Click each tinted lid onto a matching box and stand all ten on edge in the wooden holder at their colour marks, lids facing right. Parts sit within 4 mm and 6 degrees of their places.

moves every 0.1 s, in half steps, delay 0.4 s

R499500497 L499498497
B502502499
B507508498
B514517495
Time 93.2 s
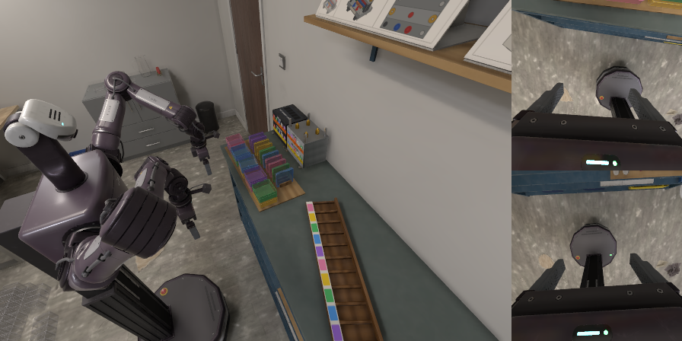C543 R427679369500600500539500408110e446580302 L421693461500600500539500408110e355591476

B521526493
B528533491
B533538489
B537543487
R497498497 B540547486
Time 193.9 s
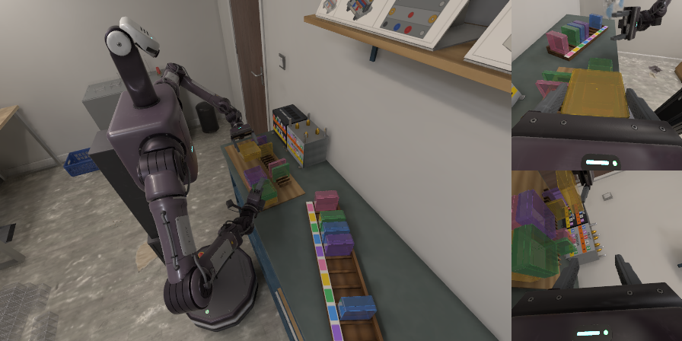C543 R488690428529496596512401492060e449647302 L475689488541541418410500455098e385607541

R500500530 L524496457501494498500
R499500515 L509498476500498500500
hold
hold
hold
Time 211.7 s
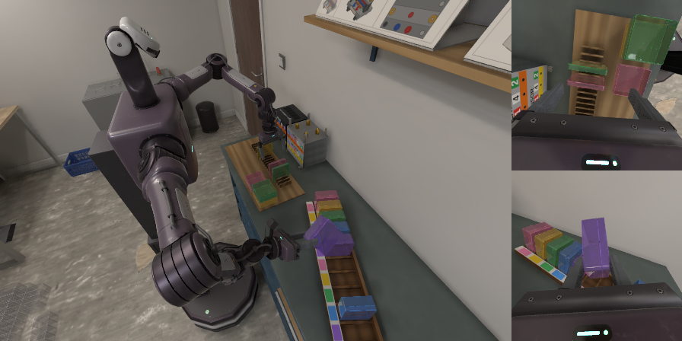C543 R533682346589534530541467415041e467589295 L505696479504600499410503456110e451597521

R530500379515534531500e497448531 L508526513527504514500e547516417
R531508388513530528500e498482512 L503528510519502511500
R531518403511526523500e503508497 L502528507513502507500
R521528435507518515500e510526489 L498526506508502503500
R511536470504508508500e512538485 L497520503
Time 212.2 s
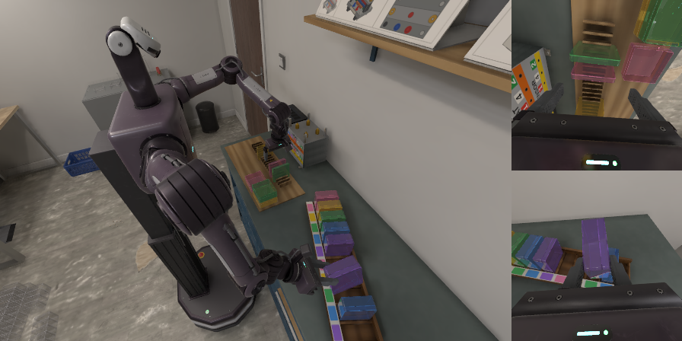C543 R542682315580559508516491402041e470566308 L508702483489595528408501460110e467598499

R503524491501504503500 L495512502500500500500
R498506499
hold
hold
hold
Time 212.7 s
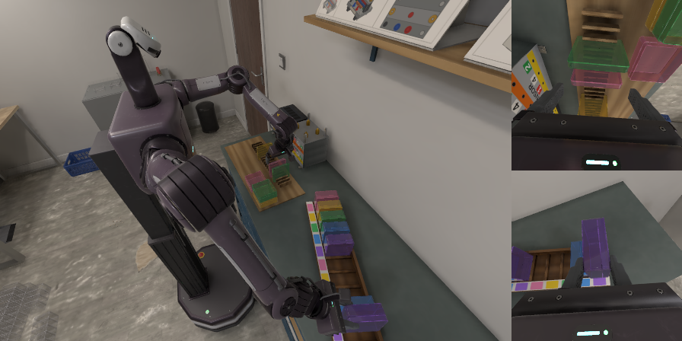C543 R549690296570571500500500400041e471570306 L509710484485592537408500461110e470603493

hold
hold
R496496505 L495500502
hold
hold
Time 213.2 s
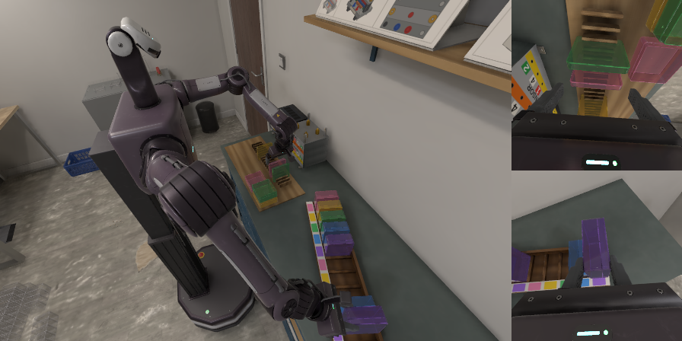C543 R549690296571571500500500400041e471571306 L509710484485592537408500461110e470603493

R495496502
hold
hold
L497512501496500499500
L497528501492500497500
L496544505
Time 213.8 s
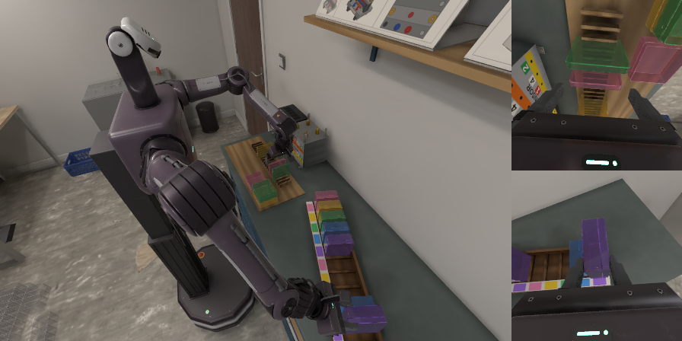C543 R548690296571571500500500400041e471570306 L509710485485592537408500461110e470603493

L498554506
L497548503499500497500
L497534501499500497479
L497516503
L496504501
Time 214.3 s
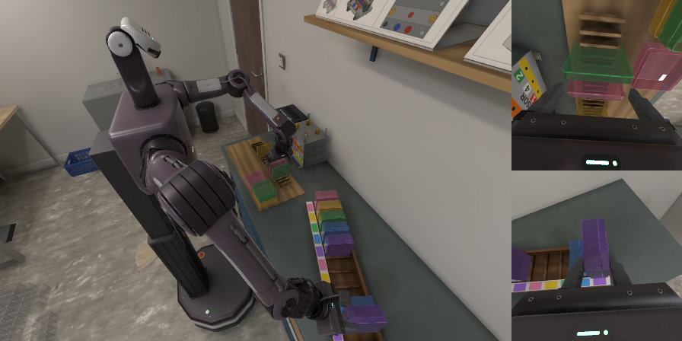C543 R548690296571571500500500400041e471570306 L509719485485593534408499461110e469609493

hold
hold
hold
hold
Re488508485
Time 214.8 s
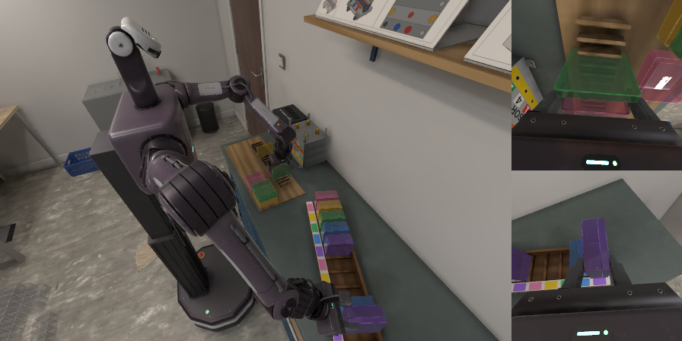C543 R548690296571571500500500400041e471570306 L509724485486593533408500461098e469612492

Re474514472
Re468516470
Re467520469
R497498503e470520472 L497498503
R503506503e483528477 L497484503
R508518503 L497462503
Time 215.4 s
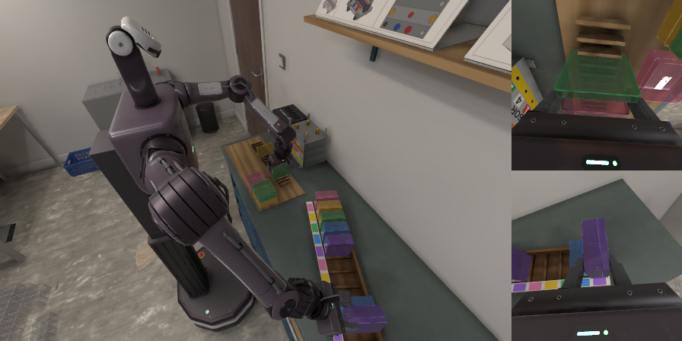C543 R548690296571571500500500400041e466572301 L509724485486593533408500461098e469612492

R510534501 L499432502
R508548501 L497406501e495438520
R504550499 L499394502489500496500e478424545
R500544500499498497500 L500396500474500489500
R497536503 L492422499457502483500
